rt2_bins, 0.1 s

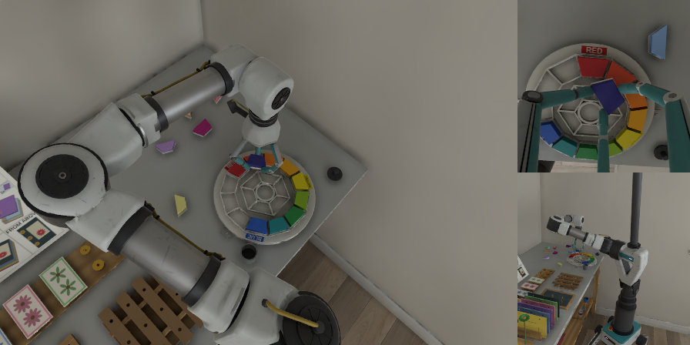R 7 -606 74, 0 -1 -100, -100 -9 0, 39, tips 0 -23 199, 27 15 200, -21 11 200. Base. Camera 178 -226 818, -20 -42 -88, -95 30 7

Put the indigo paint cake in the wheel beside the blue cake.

0 140 144 128 128 128 107 220 128 128 128 128 128 128 128 128 128 128 128 128
